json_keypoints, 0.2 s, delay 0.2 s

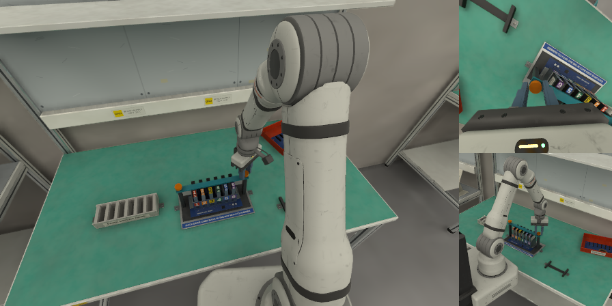R 488 62 145, -1 -1 -100, -71 70 0, 29. Base. Camera 4 146 775, 68 -4 -73, -5 -100 0
{"arm": {"points": [489.4, 63.1, 264.6, 505.7, 45.1, 144.6, 470.9, 79.2, 144.6]}, "base": [0.0, 0.0, 0.000]}

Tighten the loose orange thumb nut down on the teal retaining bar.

{"arm": {"points": [489.1, 62.8, 263.9, 512.8, 64.2, 143.8, 464.2, 60.0, 144.1]}, "base": [-0.2, 0.0, 0.000]}
